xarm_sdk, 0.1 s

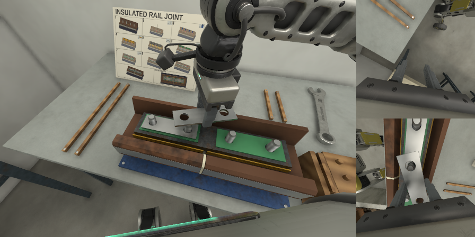R 313 -102 189, 0 0 -100, 100 0 0, 46. L 301 441 231, -1 0 -100, -100 0 1, 44. Base. Head -8 53. Camera 114 -10 443, 60 -8 -79, -14 -99 0
right.set_servo_cartesian([312.7, -101.7, 189.5, -179.8, 0.3, 90.0])
right.set_gripper_position(352)
left.set_servo_cartesian([300.9, 440.7, 231.0, 179.7, -0.1, -90.1])
left.set_gripper_position(342)
base.move(0.0, 0.0, 0.0)
head.move(-8.0, 52.6)

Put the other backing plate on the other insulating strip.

right.set_servo_cartesian([312.7, -102.3, 189.8, -179.8, 0.2, 90.0])
right.set_gripper_position(275)
left.set_servo_cartesian([301.3, 440.0, 231.0, 179.7, -0.1, -90.1])
base.move(-0.1, 0.0, -3.3)
